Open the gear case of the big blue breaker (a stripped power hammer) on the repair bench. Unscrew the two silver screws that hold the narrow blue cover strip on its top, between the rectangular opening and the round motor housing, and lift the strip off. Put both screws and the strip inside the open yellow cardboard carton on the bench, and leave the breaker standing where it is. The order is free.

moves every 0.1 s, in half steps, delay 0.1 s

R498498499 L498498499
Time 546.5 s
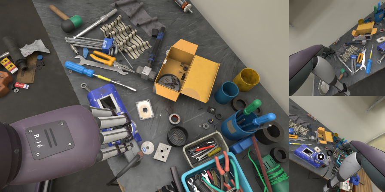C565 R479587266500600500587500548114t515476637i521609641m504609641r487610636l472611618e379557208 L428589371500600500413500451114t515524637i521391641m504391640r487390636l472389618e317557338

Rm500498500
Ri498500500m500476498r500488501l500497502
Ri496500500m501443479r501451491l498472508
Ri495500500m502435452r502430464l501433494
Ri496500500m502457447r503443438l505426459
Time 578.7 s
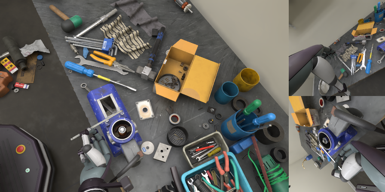C565 R471636288459490590527593523000t518537621i517553623m507536570r491534562l477534555e409575202 L428589371500600500413500451114t515524637i521391641m504391640r487390636l472389618e317557338

R499496495492494486500
R500496493494492487500t500509496i502490495
R503496495496492491500t499506497i501493497
Rt498502498i501496498m500499502r500499501l500499501
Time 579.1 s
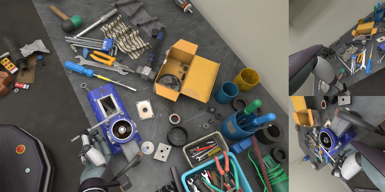C565 R471636287456496590532592520000t518538621i517553623m507537569r491535560l477535554e409574203 L428589371500600500413500451114t515524637i521391641m504391640r487390636l472389618e317557338

R500498504502502497500i501497498m500499503r500499503l500499503
R495498509504508498500m500499504r500499504l500499503
R493498512504514500500
R493498512506516501500t498502499m500500503r500499502l500499502
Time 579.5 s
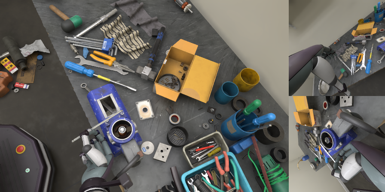C565 R472636287455496589534592521000t518537621i517553623m507536572r491534563l477534556e409574203 L428589371500600500413500451114t515524637i521391641m504391640r487390636l472389618e317557338

R492498509507514504500
R494498503507506504500
R498498496505498503500
R500498493502494501500
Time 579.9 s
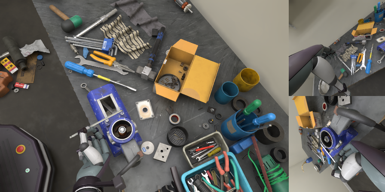C565 R471636289462492592534591522000t517536621i517553623m507536574r491533565l477533558e407573202 L428589371500600500413500451114t515524637i521391641m504391640r487390636l472389618e317557338

R501498494498492499500
R500496496497494498500
R499496497
hold
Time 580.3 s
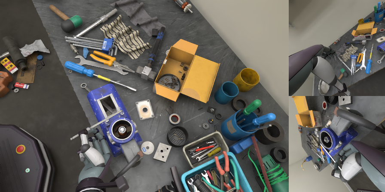C565 R471636288459492591533592523000t517537621i517553623m507536574r491533565l477533558e408574202 L428589371500600500413500451114t515524637i521391641m504391640r487390636l472389618e317557338

hold
hold
R497498501494500499500
R497500498487500499500
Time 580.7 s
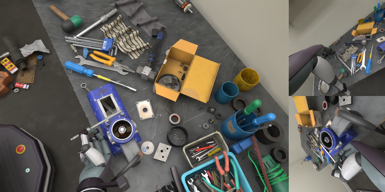C565 R471636288458494591533592522000t517537621i517553623m507536574r491533565l477533558e408574202 L428589371500600500413500451114t515524637i521391641m504391640r487390636l472389618e317557338

R496500500481500496500
R497500498480500495500
R497498498482498494500
R499498495485498494500
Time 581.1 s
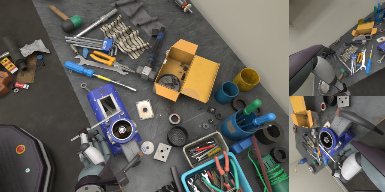C565 R471637288458504591535593513000t517537620i517553623m507536574r491533565l477533558e406572204 L428589371500600500413500451114t515524637i521391641m504391640r487390636l472389618e317557338

R500496496490496494500
R500496496494496494500i500495497
R499496502498500496500t500503499m500500499
R495498504502504501500t500504499i501494497r500500499l500500499
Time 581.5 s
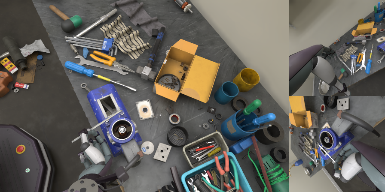C565 R471637287456509590537592509000t517537620i517553622m507536574r491533565l477533558e405571205 L428589371500600500413500451114t515524637i521391641m504391640r487390636l472389618e317557338

R493498508505510503500
R493500508509510505500t500505498i502493496m500500499l500501499
R495498504509508505500
R497500501507502504500t500506497i501492495m500500498r500501499l500501499
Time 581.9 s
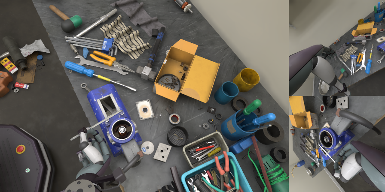C565 R471637288461505592536593510000t517537621i518553623m507536573r491533564l477533557e404570204 L428589371500600500413500451114t515524637i521391641m504391640r487390636l472389618e317557338

R499498497503496502500
R500498496502494501500t500508497i502491495m500500498r500501498l500500498
Ri502490494
hold
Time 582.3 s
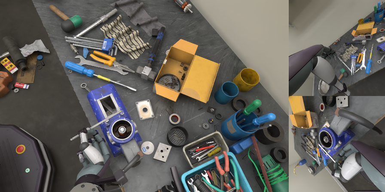C565 R471637288459503591534593513000t517537621i517553623m507536571r491534562l477534555e406571204 L428589371500600500413500451114t515524637i521391641m504391640r487390636l472389618e317557338

Rt500509496i502489493m500501498r500500499l500501499
hold
Rt500510496i502488493r500501498l500501499
Rt500507497i502491494
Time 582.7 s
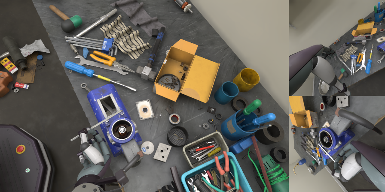C565 R471637288458503591534593513000t517538620i517553622m507537569r491534561l477535554e406571204 L428589371500600500413500451114t515524637i521391641m504391640r487390636l472389618e317557338

R498498499503502499500t499503499i501494497m500500501r500500501
R496498502507504500500i501495497m500499502r500499502l500499502
R495498504511506502500
R494500506513506501500t501505498m500500502r500499501
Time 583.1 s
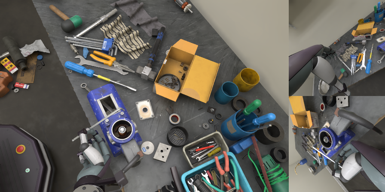C565 R471637288460500592534593515000t516537621i517552622m507536570r491534562l477534556e406572203 L428589371500600500413500451114t515524637i521391641m504391640r487390636l472389618e317557338

R494500506512506503500i501494496
R492500505511506502500
R494498503506506501500t501506497i502493495m500500499
R492496505503506502500
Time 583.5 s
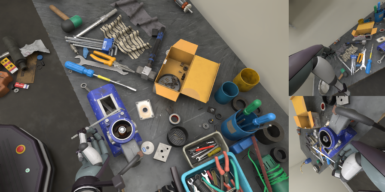C565 R470637289463494593534592519000t516537621i517552622m507536571r491534562l477534556e406572202 L428589371500600500413500451114t515524637i521391641m504391640r487390636l472389618e317557338

R495496504502506501500t501508497i502492495r500501499l500500499
hold
Rt501509497i501490495m500500499r500501499
hold
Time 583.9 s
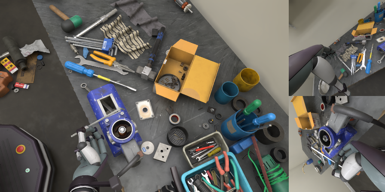C565 R470636289466493594534592519000t517538621i518552622m507536570r491535561l477534555e405571202 L428589371500600500413500451114t515524637i521391641m504391640r487390636l472389618e317557338

Rt501510495i502489493m500501498r500500499l500501499
hold
R495498501
R488492505497510510500t501511495i501488492m500500499r500501498l500500499
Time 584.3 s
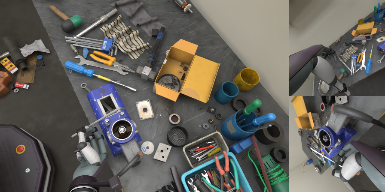C565 R470636289466493594534592519000t517538621i519552622m507537568r491535560l477535554e405571202 L428589371500600500413500451114t515524637i521391641m504391640r487390636l472389618e317557338

R478484510492518518500t501512495i501487492m500500498
R471478513489528526500
R469476517488530528500t502513494i503486491r500501499l500501499
R469476517489532531500
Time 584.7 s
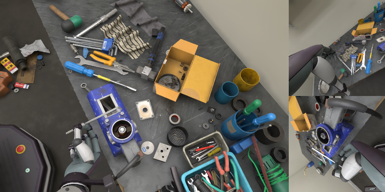C565 R468634291476494597526596512000t516538621i517552622m507537566r491536558l477535553e400568202 L428589371500600500413500451114t515524637i521391641m504391640r487390636l472389618e317557338

R468476518489532531500
R468474518489532531500
R468474518487530530500
R468474518487530530500
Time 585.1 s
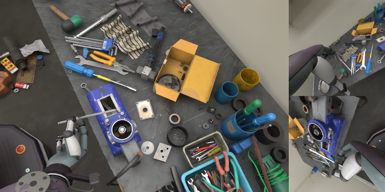C565 R463630294496498600509600502000t517538621i519552622m507537566r491537558l477536552e389561203 L428589371500600500413500451114t515524637i521391641m504391640r487390636l472389618e317557338

R468476518487530530500
R470480515488528528500
R476484514490526524500
R480494511493520519500
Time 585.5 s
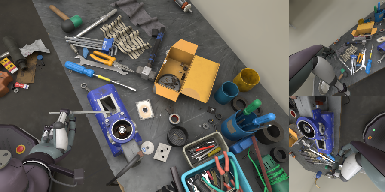C565 R460628297512506599493600495000t517538621i519552622m507537566r491537558l477536552e381558204 L428589371500600500413500451114t515524637i521391641m504391640r487390636l472389618e317557338

R485502510496514514500
hold
hold
R497500501
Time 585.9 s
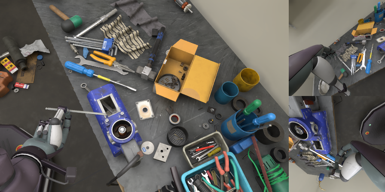C565 R459628298517508598487599494000t517538621i519552622m507537566r491537558l477536552e380558204 L428589372500600500413500451114t515524637i521391641m504391640r487390636l472389618e317557338

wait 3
R498500499499500506500
R500500500497500512500
R501500498499500518500
R503500499499500518500
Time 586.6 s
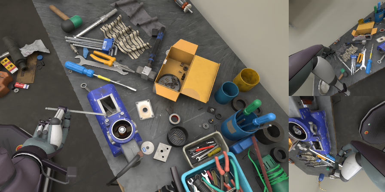C565 R458629298517509598483598494000t517538621i519552622m507537566r491537558l477536552e381558204 L428589371500600500413500451114t515524637i521391641m504391640r487390636l472389618e317557338

Rt502512494m500501499
R500500500
R498500499501500503500
hold
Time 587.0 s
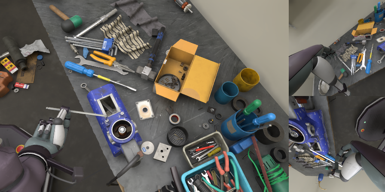C565 R459629298516511598476597493000t517538621i519552622m507538566r491537558l477536552e383558204 L428589372500600500413500451114t515524637i521391641m504391640r487390636l472389618e317557338

hold
hold
R497500501
R497504501499498497500
R497508501
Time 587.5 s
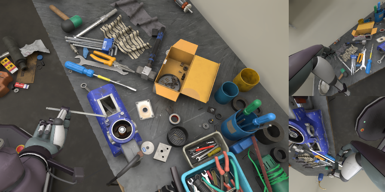C565 R459629298516511598475597494000t517538621i519552622m507538565r491537558l477536552e383559204 L428589371500600500413500451114t515524637i521391641m504391640r487390636l472389618e317557338

R498510499500498500500
R498508499501500505500
R498506499501500510500
R498502499500500512500
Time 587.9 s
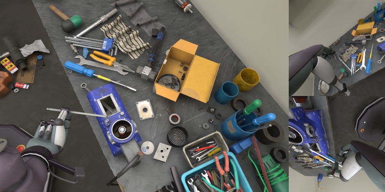C565 R459631298515511598475597493000t517538621i519552622m507538565r491537558l477536552e384559205 L428589372500600500413500451114t515524637i521391641m504391640r487390636l472389618e317557338

R500500500499500509500
R501500498500500507500t503513494
R501500498501500503500
R498506499501500494500
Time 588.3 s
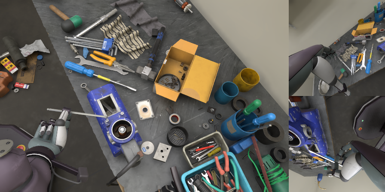C565 R459631298515511598470595493000t517538621i519552623m507538565r491537558l477536552e385559205 L428589371500600500413500451114t515524637i521391641m504391640r487390636l472389618e317557338

R494512499499500486500
R490518501499500478500
R488518500498500476500
R488520500498500476500
